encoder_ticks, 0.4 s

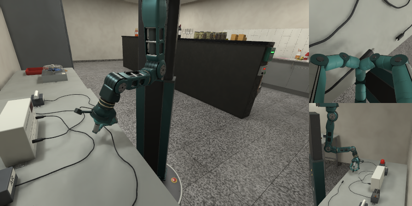R joints 21 -16 110 -16 -72 155, 238 -172 45, -42 -38 -82, -90 14 40, 1, tips 0 -10 136, 6 3 133, -9 5 137. Torso joints 833. Base. Camera 750 168 421, -90 -18 -41, -21 98 5
2290,1871,3294,1867,1233,3813,1,0,-10,136,6,3,133,-9,5,137,833,0,0,2048

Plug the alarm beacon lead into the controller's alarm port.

2430,1981,3259,2059,1046,3468,0,0,4,126,-6,-4,123,9,-5,121,833,0,0,2048
